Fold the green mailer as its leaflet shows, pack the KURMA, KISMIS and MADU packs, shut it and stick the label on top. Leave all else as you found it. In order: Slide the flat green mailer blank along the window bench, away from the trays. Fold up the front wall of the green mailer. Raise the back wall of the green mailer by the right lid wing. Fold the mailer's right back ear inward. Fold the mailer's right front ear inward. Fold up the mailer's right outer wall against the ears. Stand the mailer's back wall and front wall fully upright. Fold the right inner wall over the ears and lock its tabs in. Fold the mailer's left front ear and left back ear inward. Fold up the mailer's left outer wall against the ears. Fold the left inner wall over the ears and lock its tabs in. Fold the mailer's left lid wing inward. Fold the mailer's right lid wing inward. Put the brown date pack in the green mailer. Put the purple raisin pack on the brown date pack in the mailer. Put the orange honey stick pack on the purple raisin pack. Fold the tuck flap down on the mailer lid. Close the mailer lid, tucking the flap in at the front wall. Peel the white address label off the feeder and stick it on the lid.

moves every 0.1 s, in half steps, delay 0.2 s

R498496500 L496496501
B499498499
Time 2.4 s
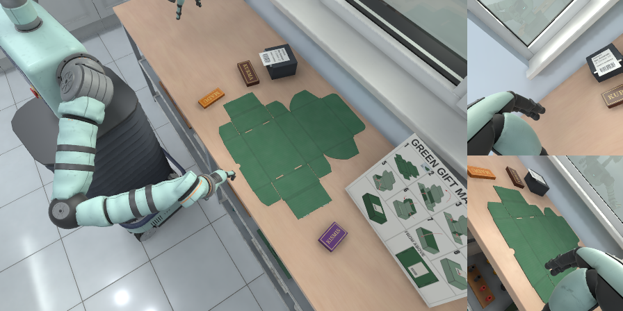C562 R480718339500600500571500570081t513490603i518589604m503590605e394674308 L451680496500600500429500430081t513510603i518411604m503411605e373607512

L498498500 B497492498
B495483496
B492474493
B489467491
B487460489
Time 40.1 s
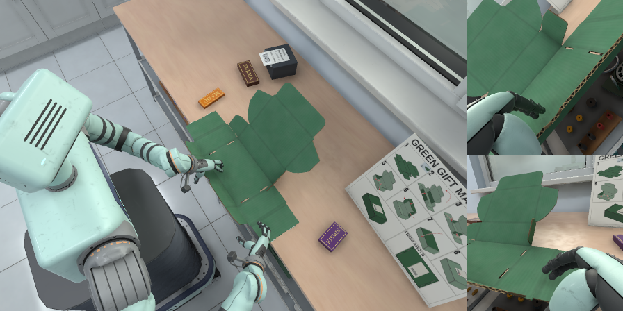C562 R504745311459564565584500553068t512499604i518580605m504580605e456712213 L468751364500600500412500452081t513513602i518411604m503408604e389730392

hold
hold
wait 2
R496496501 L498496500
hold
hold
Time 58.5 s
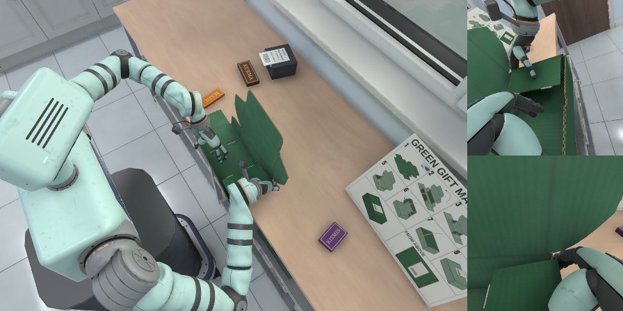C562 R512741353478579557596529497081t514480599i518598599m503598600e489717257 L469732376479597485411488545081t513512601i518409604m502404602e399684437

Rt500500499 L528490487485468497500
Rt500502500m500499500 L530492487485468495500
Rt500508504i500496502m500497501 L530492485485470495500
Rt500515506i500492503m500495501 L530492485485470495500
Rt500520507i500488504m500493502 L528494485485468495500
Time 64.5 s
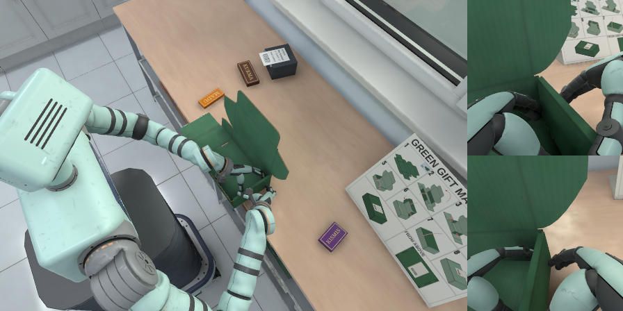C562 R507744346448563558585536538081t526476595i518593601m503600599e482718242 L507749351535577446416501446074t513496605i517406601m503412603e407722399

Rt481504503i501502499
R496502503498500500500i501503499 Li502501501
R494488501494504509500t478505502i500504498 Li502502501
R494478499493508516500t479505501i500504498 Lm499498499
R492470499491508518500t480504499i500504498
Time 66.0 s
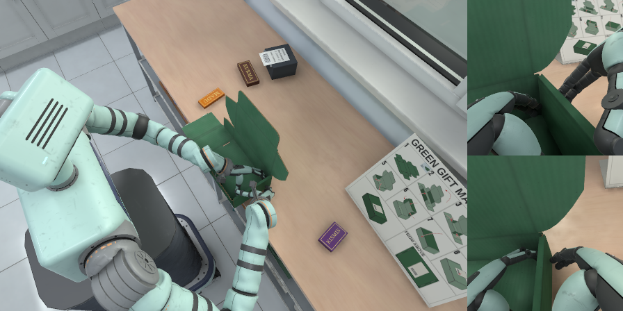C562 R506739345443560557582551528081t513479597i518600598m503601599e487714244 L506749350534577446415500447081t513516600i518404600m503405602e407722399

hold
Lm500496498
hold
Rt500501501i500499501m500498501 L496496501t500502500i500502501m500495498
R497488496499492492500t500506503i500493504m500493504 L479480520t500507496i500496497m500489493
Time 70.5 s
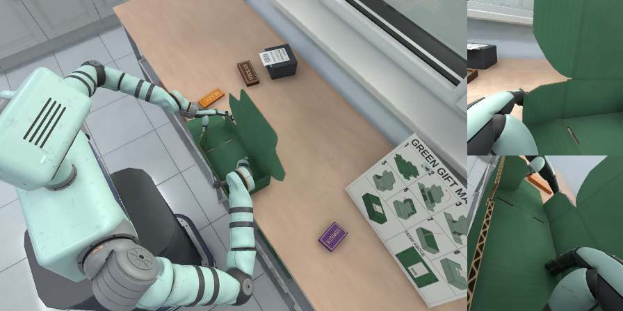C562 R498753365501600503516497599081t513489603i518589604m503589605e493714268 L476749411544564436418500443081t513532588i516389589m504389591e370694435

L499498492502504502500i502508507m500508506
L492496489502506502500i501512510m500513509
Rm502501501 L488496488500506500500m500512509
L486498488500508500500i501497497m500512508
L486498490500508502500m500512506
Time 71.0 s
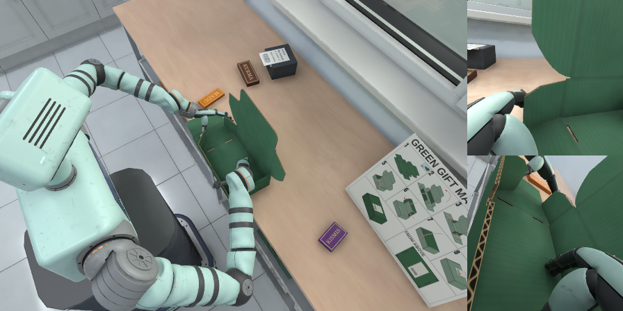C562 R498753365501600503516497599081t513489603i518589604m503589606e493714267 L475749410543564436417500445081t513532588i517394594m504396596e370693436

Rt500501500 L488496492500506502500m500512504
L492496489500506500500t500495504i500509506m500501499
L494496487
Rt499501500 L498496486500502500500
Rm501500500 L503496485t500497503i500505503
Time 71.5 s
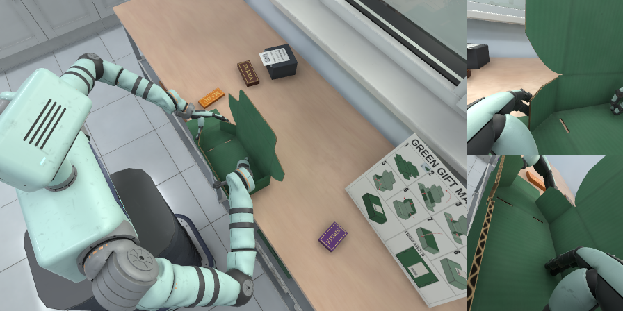C562 R498753365501600503516497599081t513490603i518589604m504590606e493714267 L471749408539564434413500450081t513531589i518394593m504409604e370688438

L507498484m500502501
L509498482m500501501
Rm502500501 L512496476t500498501i501503502m500502501
L516496467t500498501i501504502m500502501
L519496460
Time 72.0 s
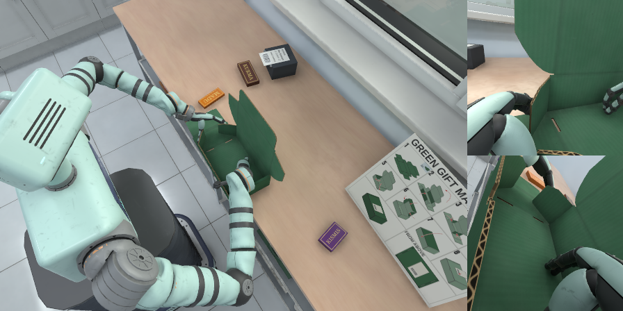C562 R498753365501600503516497599081t513489603i518589604m503590605e493714267 L472748404538564433413500450081t513526594i517403599m503408603e370691436

L521498460e515532483
Rt500502500 L517498469t502497502
Rt501503500 Lt503496503i501503502m500501501
Lt504494503i501504502m500503501
Lt504493504i501505503m500504502
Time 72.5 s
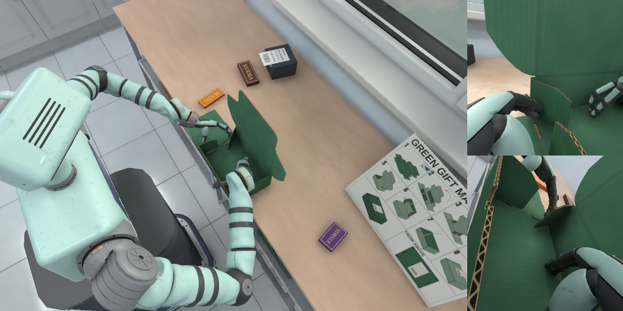C562 R498753365501600503516497599081t512489603i518589604m503590605e493714268 L476748396538564433413500451081t509525594i516406601m503409604e372698433

Rt501507503i500494502m500497501 L505500493t505492504i501506502m500505501
Rt501517503i500487503m500493501 Lt505491505i501507503m500506501
Rt501527503i499482503m500489501 Lt504491504i501507502m500506500
R499512496t501525503i499486502 Lt503488504i500509503m500506500
Rt501518503i500494501m501493501 Lt502487504i500509503
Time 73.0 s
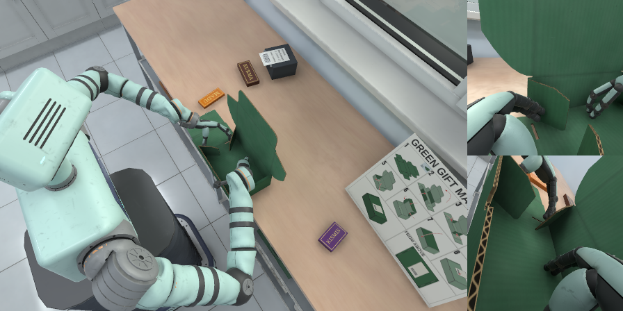C562 R498753365501600502516498599081t512491604i518584606m503590605e493714268 L476748396537564433413500451081t510515600i517413604m503415606e372699433

Rt502508502i500499500m500499501 Lt502488503i500509502m500503500
Rt501502501i500503500m500502501 Lt502490502i500508501m500502500
Rt501498500i500505499m500503500 Lt501492501i500506500m500502500
Rt501496499i500506499 L505498493t501497500i500500499m500499500
Rt501494499i500505499m500504501 L508496486t501509499i501488498m500491499
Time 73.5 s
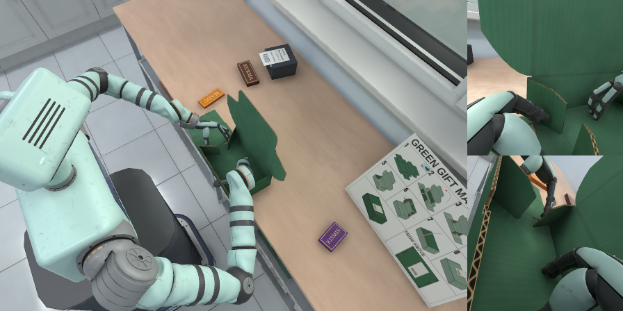C562 R498753365501600501516499599068t512500606i517579607m503584605e494713268 L476748395538564433413500451062t512499605i517427608m503421606e372699432

Rt501494499i500504499 L511496480t501519496i501478494m500484497
Rt501494498m500505500 L510498478t501521495i501478493m500484496
Rt501494498i500502499 L511498480t501518494i501481493
Rm500506500 L511496480t501514494i501486494
Rt501494499 L511496480t502510494i501491495
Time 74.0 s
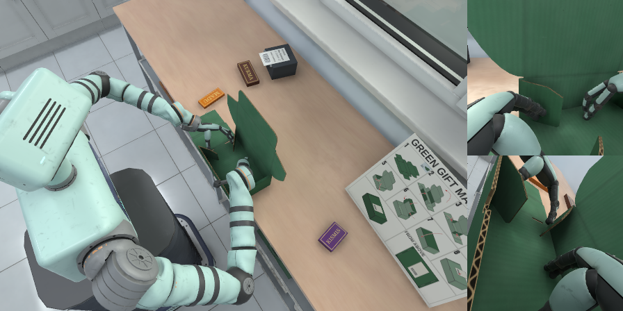C562 R498753365501600501516498599074t512498605i517586605m503583605e494714268 L478748392538564433413500451081t512509603i517412604m503408603e373703430

Ri501503499 L511496480
L507498484t501497501i500505502m500502500
Lt501484506i499514506m500506501
Ri500503499 L500498498t501470508i499523508m500511502
Rt501497499 Lt502461505i499527505m500513502
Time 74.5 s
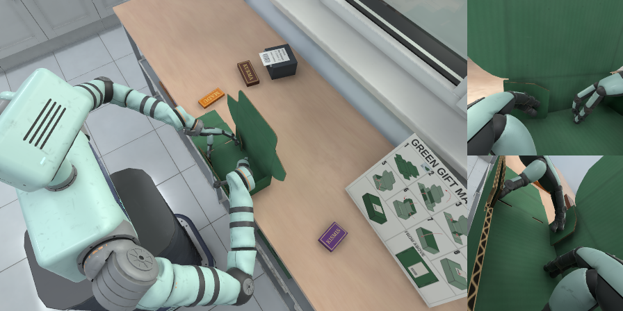C562 R498753365501600502516498599079t512493604i518585605m504584604e494714268 L481747387538564433413500451081t512520597i518400598m503404602e375706428

Lt501471502i500519503
Lt500489500i500505501m500501501
Lt499509500i500491499m500494500
Lt499520499i500485498m500491499
Lt500522498i500486497m500492498
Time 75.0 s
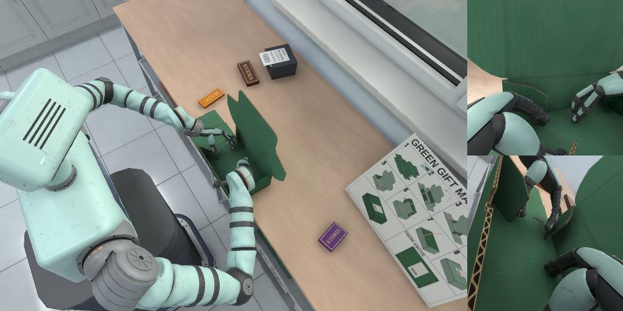C562 R498753365501600502516498599080t512493604i518587605m504584605e494714268 L481747387538564433413500451044t514481605i517429606m503418604e375707427

Lt500519497i501489497m500493498
Lt500514497i501492498m500495499
Lt500511497i500494498m500496499
Lt500508498m500496500
Lt500506498i500497498m500497499
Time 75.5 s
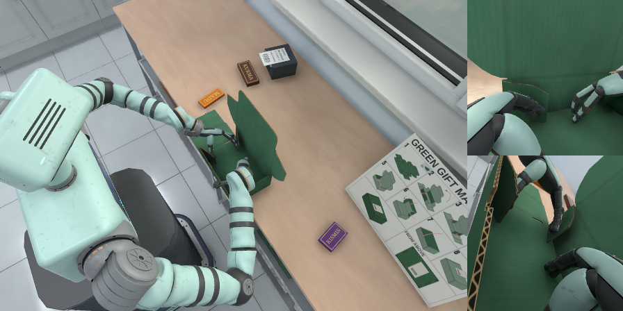C562 R498753365501600502516498599081t512492604i518587605m504584605e494714268 L481747387538564433413500451081t513505603i518411603m503409603e375707427

hold
Lt500504498i500498499
Lt500503499
Li500499500
Lt500501500
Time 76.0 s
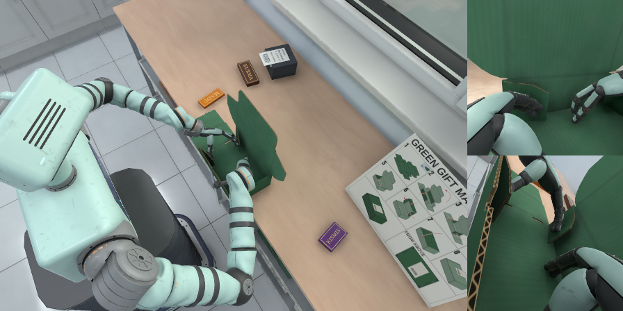C562 R498753365501600502516498599081t512492604i518587605m504584605e494714268 L481747387538564433413500451081t513513601i518407601m503406602e375707427

hold
L489496520
L469490554t500502500
L454486573500498500500
L446482573498494498500t500502499i500499500
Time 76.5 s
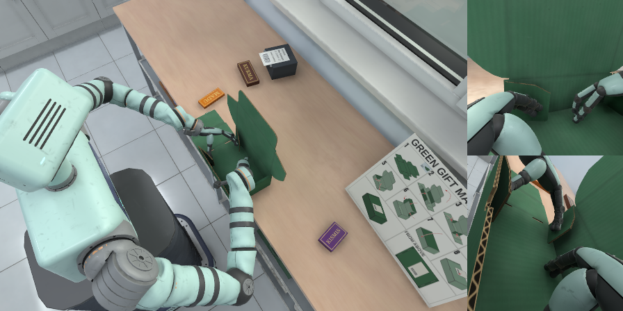C562 R498753365501600502516498599081t512492604i518587605m504584605e494714268 L480747389538564433413500451081t513514601i518406601m503405601e374705429

L436480562495488497500t500502499i500498500m500499500
L428478549495482495500
L424486520493478493500
L420500484491474494500
L420510459491472494500
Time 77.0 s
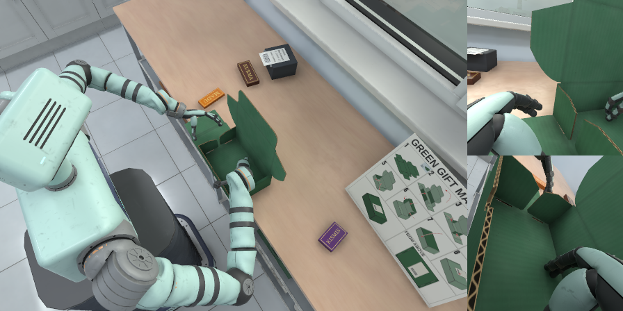C562 R498753365501600502516498599081t512492604i518587605m504584605e494714268 L464742407546562436418501443081t513516600i518404601m503404601e356692434

L422516449492472491500
L425518444492472491500
L425518444491472494500
L446512459493480495500
L479504483
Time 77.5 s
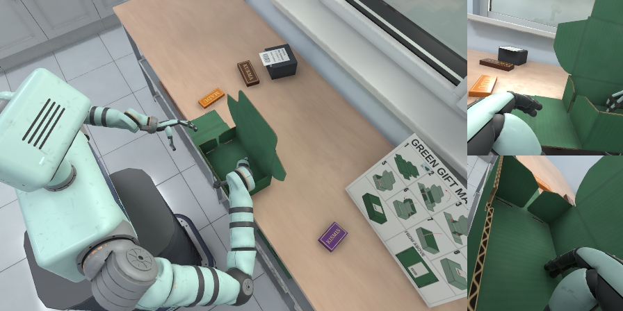C562 R498753365501600502516498599081t512492604i518587605m504584605e494714268 L442745397565553445435501424081t513517600i518404601m503404601e327708403

L498500498500498500500
L502500502
hold
hold
hold
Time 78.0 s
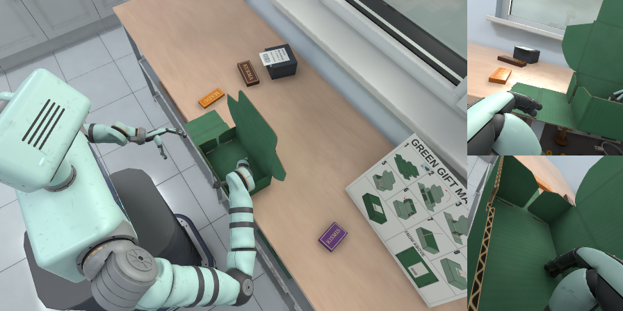C562 R498753365501600502516498599081t512491604i518587605m503585605e493714268 L435746392571550450442500418081t513517600i518404601m503404601e320710388

hold
L504500499
hold
L504500499
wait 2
L504524489t500502499i500499499m500498499
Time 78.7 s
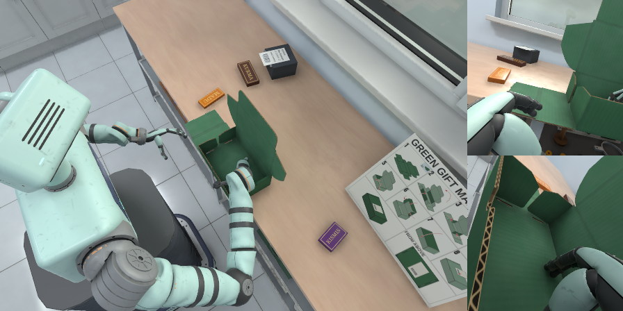C562 R498753365501600502516498599081t512492604i518587605m503585605e493714268 L436747392571550450442500418081t513517600i518404601m503404601e320710388

L508552478500498500500
L509560482500496500500
L513558492i500499499
L528540507
L540516521
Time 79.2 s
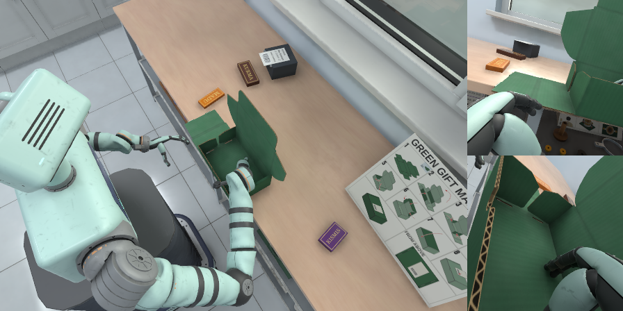C562 R498753365501600502516498599081t512492604i518587605m504585605e493714268 L437756388572550451444500417081t513518599i518403600m503402601e323715382

L533480516
L517450503
L507434495498504502500e493484528
L506434491494512501500e496474556
L509444492490520502500e506462588
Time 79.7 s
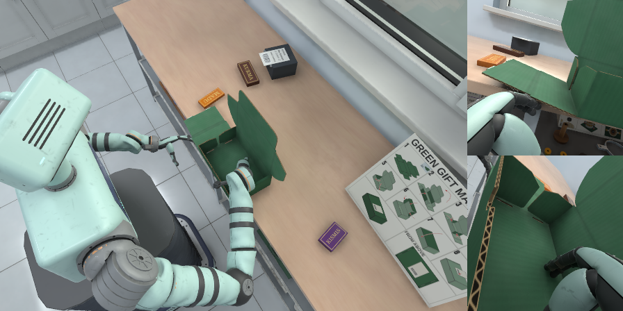C562 R498753365501600502516498599081t513491604i518587605m503585605e493714268 L444757391572550451444500417081t513519599i517403600m503402601e329719384

L509454496487528504500i502499500e521446618
L510464498485532507500e536428632
L514470498485534507500i503499500
L516474497483534505500
L518478499483534505500i504499499
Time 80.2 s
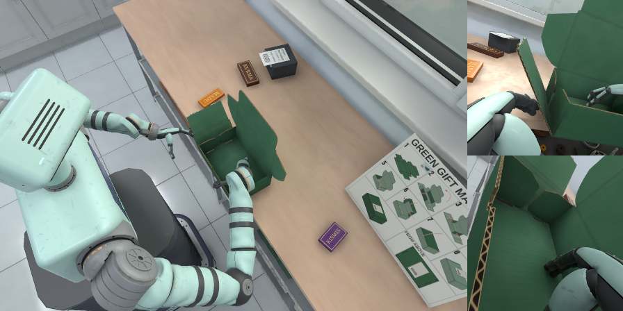C562 R498753365501600502516498599081t513492604i518587605m503585605e493714268 L446743388558547433428490431081t513519599i516403600m503402601e333707410

L518482501485530507500
L517486505489526506500
L522488508485518509500e606408550
L529490515478506514500
L536492518475498519500
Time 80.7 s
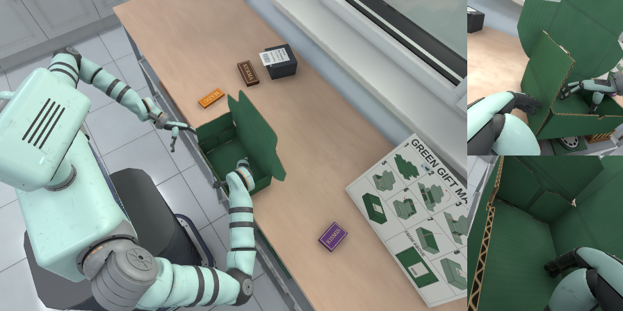C562 R498753365501600502516498599081t513491604i518587605m503585605e493714268 L450737388533537413413477457081t513519599i519402599m503402601e358678439

L538494520473494521500i500500501
L540494519473492519500
L540494521473492519500i499501501
L541496523473494521500
L541496523475494521500
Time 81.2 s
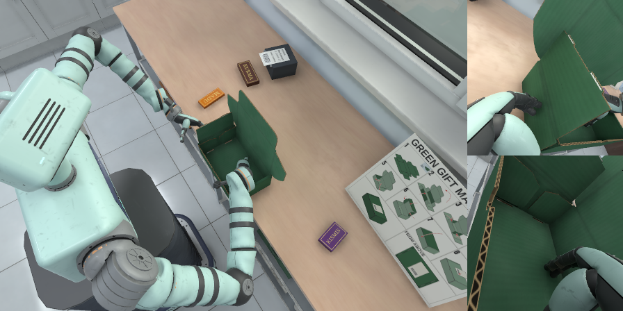C562 R498753365501600502516498599081t513491604i518587605m503585605e493714268 L459735393531520407419453464081t513519599i519402599m503402601e378666444

L542496519479490520500
L543496513489484520500
L544498508500480522500i500500499
L546500508507478525500
L543500502512478522500
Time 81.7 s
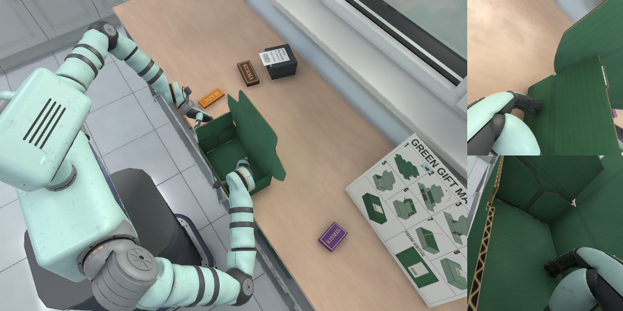C562 R498753365501600502516498599081t513491604i518587605m504585605e493714268 L470734399538507408434432468081t513519599i518403600m503402601e392661443

L532500496519482517500
L518504489525488514500
L510506486531492513500t501499500
L508506488532492510500t502499500
L508506488534494506500
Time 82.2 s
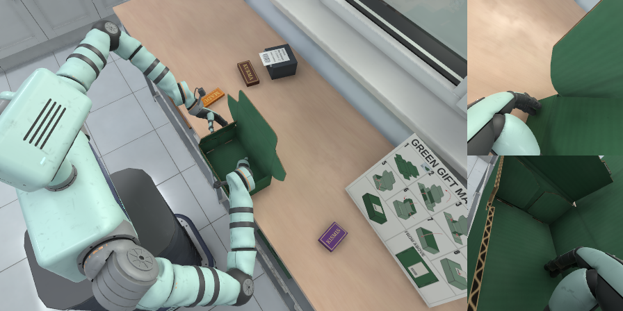C562 R498753365501600502516498599081t513491604i518587605m504585604e493714268 L480735400550527418455427449081t512520598i518403599m503402601e393662443

L508508486535498504500t500498501e501542494
L506510487537498504500t500498501e506544491
L504512487537498504500e510542488
L503512485535500502500t499498501e514544485
L504508489527500501500t498499501e512536488
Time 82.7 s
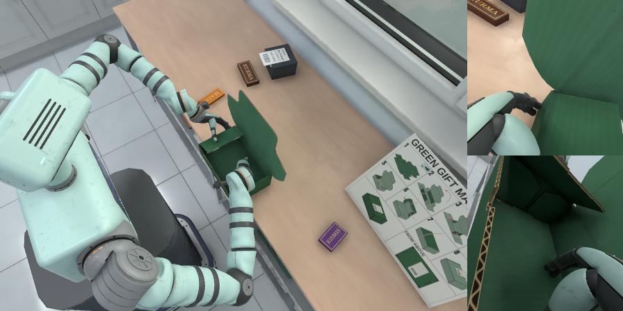C562 R498753365501600502516498599081t513491604i518587605m503585604e494714268 L482739397550555433462445426081t514519598i518403599m503402601e391674441

L501504494514500500500
Lt498498500i500498499m500501500
Lt498493502i500502501m500503501
Lt498492503i500503502
R500492498 L502500500t498494503
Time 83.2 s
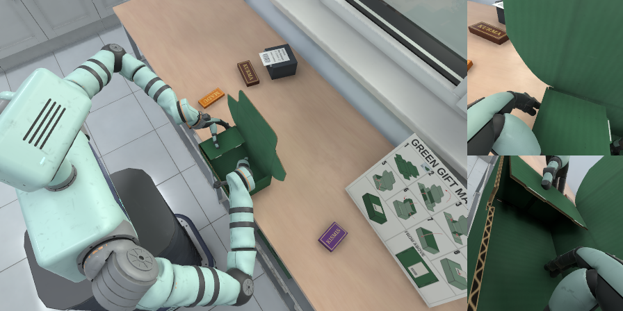C562 R498753365501600502516498599081t513491604i518587605m504585604e493714268 L482741396549567445462459417081t515519599i518402599m503402601e393680439

R498454498t500496499i500504498m500507500 Lt499499501i500501501m500499500
R496428503501504504500t500494498i500506497m500506498 Lt499503499i500499500m500497499
R493434505506512509500t500495497i500507496m500505497 L498498498t499504498i500498499
R491450506509520515500t500497498i500506497m500503498 Lt498503498m500498499
R489462506511524516500 Lt497502498
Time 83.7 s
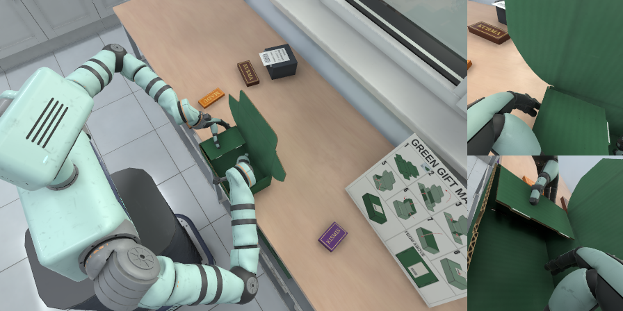C562 R498745365499600502517498599081t513488603i518588605m503591605e496711268 L483741396549567445463459417081t514518600i518403600m503403601e393680439

R489468508511526518500
R490470510512526520500
R490470510513526518500 Lt499500500
R488472510513526518500
R486476513513526518500 Lt499499501
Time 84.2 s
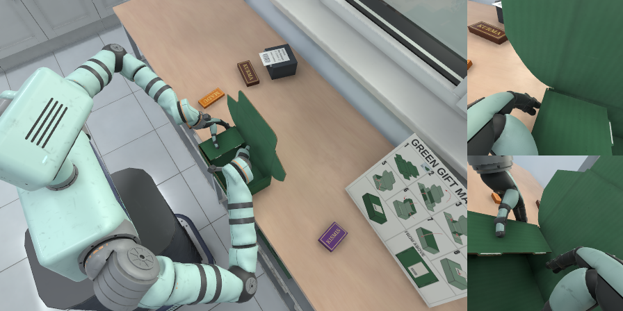C562 R495734368485598513540494592081t513485601i517590604m503594603e495712269 L482741396549567445462459417081t514521597i518402599m503401600e393680439

R486480515513526518500
R486484515513528518500
R483492519513528518500 Lt497498500
R482498524513526518500
R482504524513526518500
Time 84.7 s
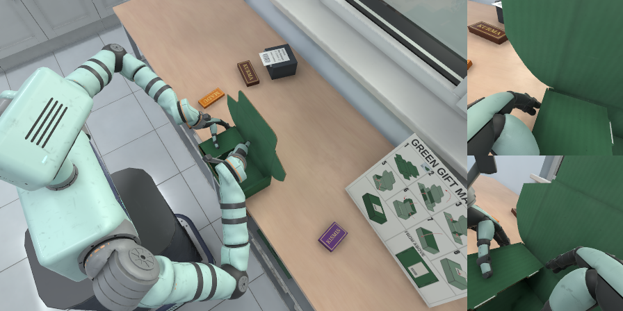C562 R491728373473591531563492577081t513485601i517590604m503594603e489718272 L482741396549567445462459417081t514521598i518402599m503401600e393680439

R482510524513526518500 Lt499499501
R482514524513526518500
R483524521511522516500
R487540517508516511500 Lt497499500
R490546512505510505500 L496496499494502499500
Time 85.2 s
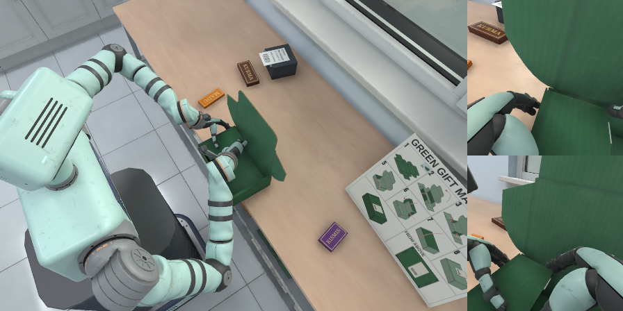C562 R486730380468581549581497558081t513485601i517591604m503594603e477725277 L482741396549567445462459417081t514520598i518402599m503401600e393680439

R493540507 L490490500479504498500t499500500e472502505
R493532507i500503498 L486486502469506495500t501501500e461500507
R492530510e514494500 L485488505467506496500
R490528512e519490503 L486490502467506498500
R491524516e506496511 L490490502468504502500
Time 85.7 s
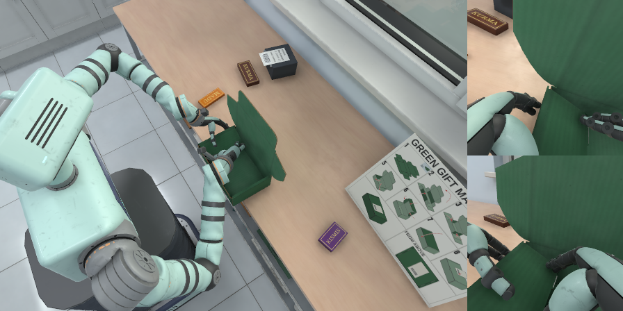C562 R484741384468577555586500551081t513485601i517591604m504594602e469729277 L481739396549558435459449424081t512520598i518401599m503401600e387680440

R487520521i501505497m499499501e503498518 L491490504466504504500
R484516523i501505497e512492520 L489492504466506504500
R485508521i501506496e512490520 L494494503474504503500
R489500516i501506496e505492517 L501496496488502500500i499503501
R490496514i502506495 L504498487496502499500
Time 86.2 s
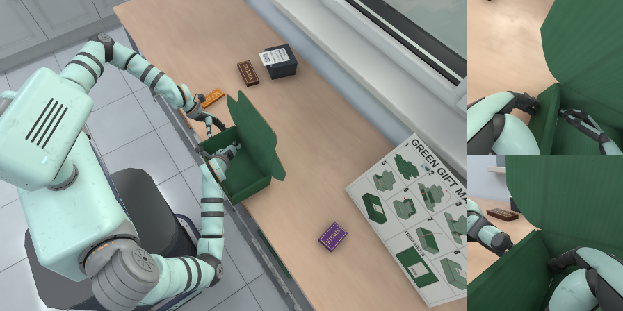C562 R480748390468577555586499551081t513485601i517592603m503594603e472727280 L477737397545534417457427447081t512520598i518400598m503401600e386671443

R492492514i502506495 L503498483496504501500
R490492514i504504495 L503500481496504501500i499504502
R491494516i504502497 L506502477496506499500m501503501
R489494518t503505502i505499501m501498500 L506502475493506497500i499506503m501504502
R487494521t503516504i504490505m502494501 L507502470491506497500m501506502
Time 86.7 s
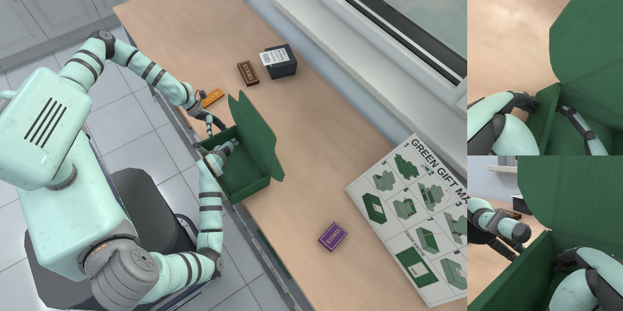C562 R478748393469577555587500550081t510485600i514598597m502594603e472727284 L478737398545529415457424451081t513520598i518399597m503398598e387669443

R490496522t504530505i504481508m503489502 L511502470i499508504m501507503
R499498518t505542502i505473509m503485502 L514500473i499509504m501508504
R509500517t505537500i505473508m502488501 L522500478i499509504m501508504
R518500521t504517499i505479506m502496500 L532500486i499508504m502508504
R521500527500492502500t503495501i506487505m501504500 L537498491i500507504m503507504
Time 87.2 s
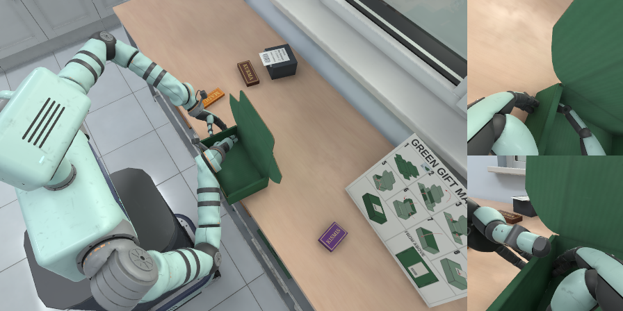C562 R478747397470578555587499549070t509507605i511594599m502585604e471726287 L479737398545528415456424452081t512521598i518400597m502398598e388670442

R524500530t503480502i506493504m501509500 L542498495493506497500
R526498532501490504500t503475500i507498502m501510499 L544498496493504497500i502507503m504507503
R524498532t503477498i507500501m502508499 L540500495m504508503
R517498527502492502500t503483498i508500501m502506499e527474524 L533498490i502507503
R508496521t503488498i508500501m502505499 L523498484
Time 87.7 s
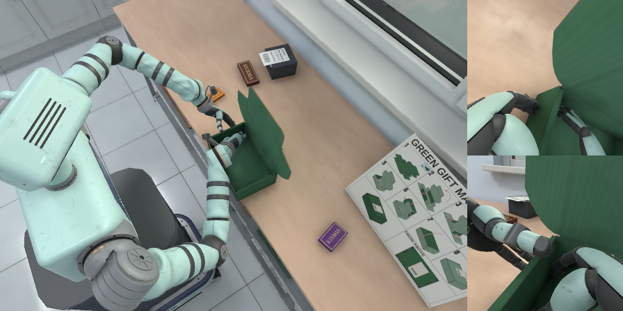C562 R487747401469578555587499550066t509509606i510589602m501586604e476722292 L488737403545528416457424451081t512520598i516401599m502399599e393674441

R500496514t503491498i508500501 L515498479m502510504
Rm502503499 L508498476m501511504
R491494508t503495499 Lm501512504
Rt503496499i508499502
Rt503496499m503502500 L503498473494506499500i500509504m500513503
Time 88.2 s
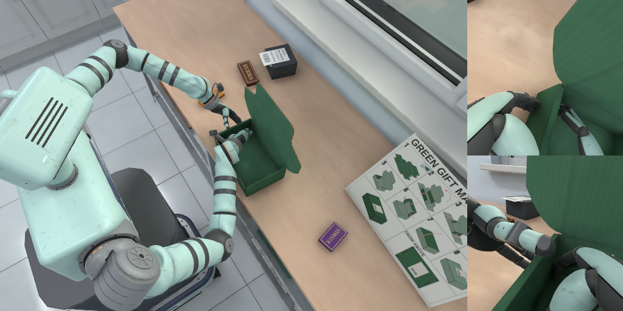C562 R492748405469578555587500550081t510491602i509593601m501591603e479719294 L493737406546528416457424451081t513520598i519400598m505398599e395677440

Ri509499501 Li499509504
Lm500514503
Ri506499501m502502500 L500500476499512496500t500501499i499507503m500512503
R491496508t503497499i505500501m502503499 L496502476509520494500m500512503
R491496506t503496499i506501501 L494504479515526493500
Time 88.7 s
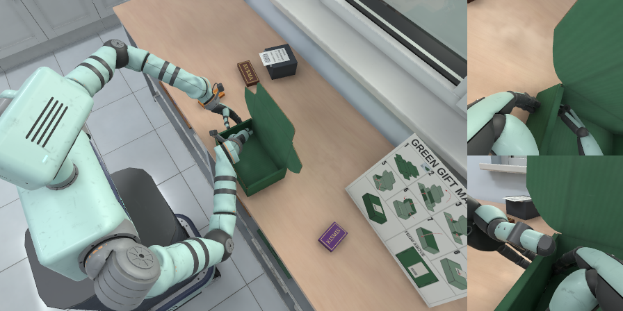C562 R492748405469578555587500550081t509488601i509594600m501592603e479719294 L493737406546528416457424451081t513521598i518401598m504399599e395677440

R492496503i506501500m502503499 L494506479517528493500
R494496503t504496498i507501500 L494506479519528495500m500509502
R496498503i508501500 L494506479521528494500
R496498501t504497498i509501500 L492506479521528494500m500505501
R496500501i510500501 L491506481519528495500m500503501
